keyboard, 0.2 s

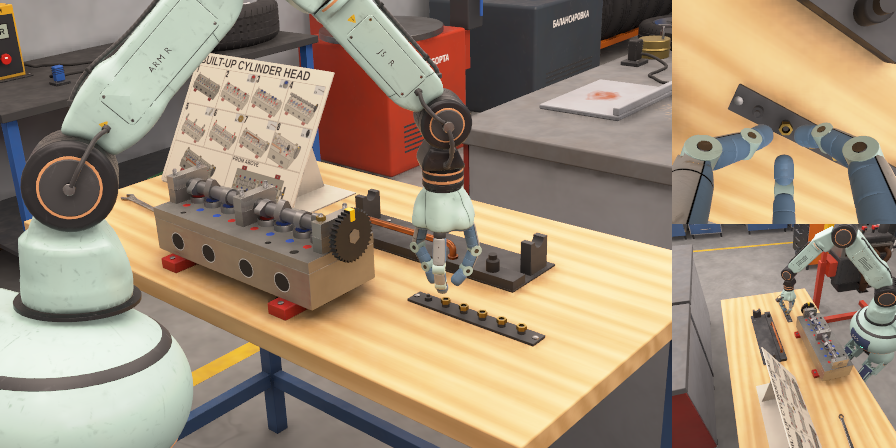R 126 603 1229, 0 100 1, 72 1 -70, 22, tips 0 -19 147, 16 10 147, -17 10 147. Base. Camera 655, -2 38 92, 100 6 0

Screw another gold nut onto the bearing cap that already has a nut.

> x2 index -1 -1 0 middle 1 -1 0
